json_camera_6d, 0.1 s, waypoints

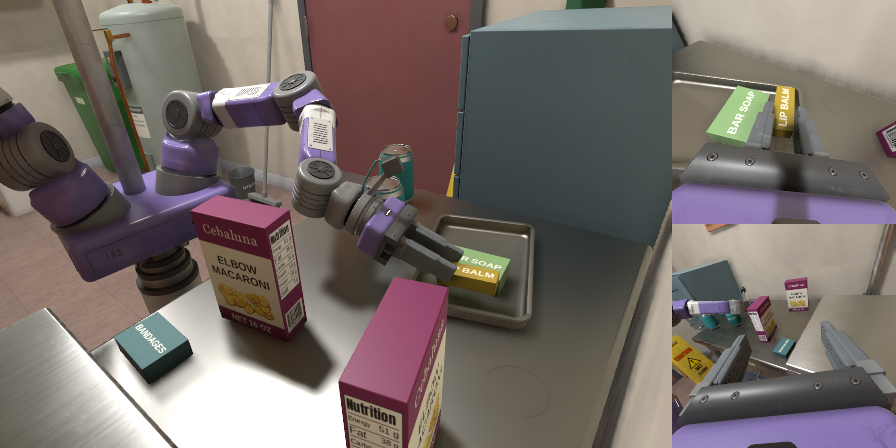R -520 -46 452, 98 18 -12, -19 50 -84, 94. L 159 55 579, 85 49 -21, -46 48 -75, 29. Camera 413, -9 -86 -50
{"right": {"position": [-0.520, -0.046, 0.452], "rotation": [0.089, -0.846, -0.525, -0.191, 0.503, -0.843], "gripper": 0.094}, "left": {"position": [0.159, 0.055, 0.579], "rotation": [0.268, -0.730, -0.629, -0.459, 0.477, -0.749], "gripper": 0.029}}

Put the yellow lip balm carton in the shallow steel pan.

{"right": {"position": [-0.520, -0.046, 0.451], "rotation": [0.089, -0.846, -0.525, -0.191, 0.503, -0.843], "gripper": 0.094}, "left": {"position": [0.161, 0.081, 0.593], "rotation": [0.267, -0.730, -0.630, -0.463, 0.476, -0.748], "gripper": 0.026}}
